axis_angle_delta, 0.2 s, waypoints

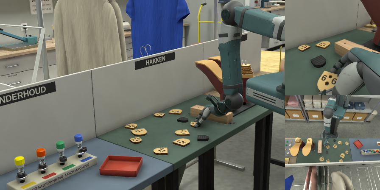R 544 145 814, 35 60 -72, 86 -50 0, 33, tips 15 10 125, 15 73 126, 7 43 74. Base. Camera -924 1005 1440, 89 -36 -28, -39 -92 -4

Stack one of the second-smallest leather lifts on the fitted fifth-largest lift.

position: 0.1 0.1 0.1; rotation: -0.76 0.33 0.56 14.3; gripper: 1.8; thumb: 0.1 0.6 -0.1; index: 0.1 -0.5 -0.1; middle: 0.0 0.0 -0.5
base: 0.0 0.0 0.0
